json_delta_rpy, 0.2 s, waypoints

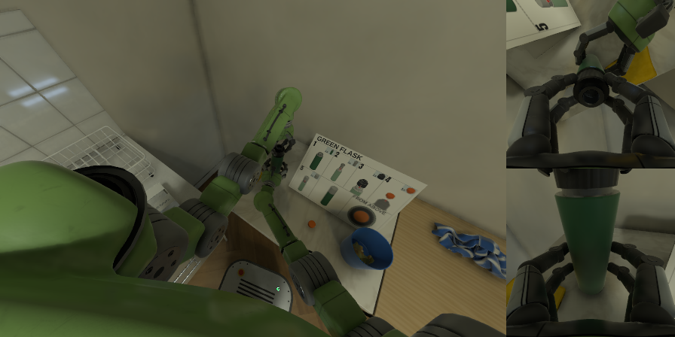R 622 96 82, 97 4 -24, 4 -100 0, 55, tips 19 -36 147, 18 35 146, -18 33 146, -18 -35 147. L 630 97 191, 0 0 -100, -65 76 0, 37, tips 20 26 146, 18 -26 146, -18 -24 145, -18 27 146. Base. Camera 101 26 780, 54 20 -82, 35 -94 0

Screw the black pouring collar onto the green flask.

{"right": {"position": {"x": 0.6, "y": 1.2, "z": -0.6}, "rotation": {"roll": -0.1, "pitch": 0.0, "yaw": 1.0}, "grip": 0.45, "thumb": {"thumb_x": 0.0, "thumb_y": -2.1, "thumb_z": 0.0}, "index": {"index_x": 0.0, "index_y": 1.0, "index_z": 0.0}, "middle": {"middle_x": 0.0, "middle_y": 1.0, "middle_z": 0.0}, "ring": {"ring_x": 0.0, "ring_y": -1.5, "ring_z": -0.1}}, "left": {"position": {"x": -0.1, "y": -0.1, "z": 0.0}, "rotation": {"roll": 0.0, "pitch": 0.0, "yaw": -0.9}, "grip": 0.31, "thumb": {"thumb_x": -0.6, "thumb_y": 1.5, "thumb_z": 0.0}, "index": {"index_x": 0.0, "index_y": -1.5, "index_z": 0.0}, "middle": {"middle_x": 0.0, "middle_y": -1.5, "middle_z": 0.0}, "ring": {"ring_x": 0.0, "ring_y": 0.3, "ring_z": -0.1}}}
